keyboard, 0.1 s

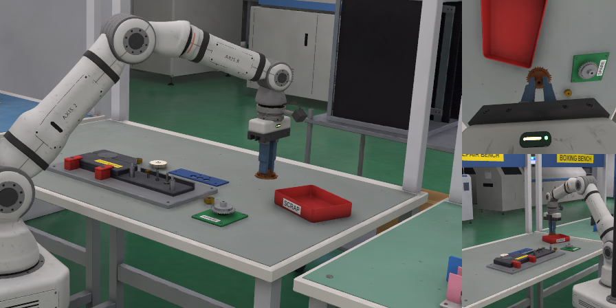R 109 498 1783, -2 100 0, -62 -1 -78, 15. Camera 592, 1 25 97, 100 -5 0

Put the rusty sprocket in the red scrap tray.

> d22 f1 s7 x15
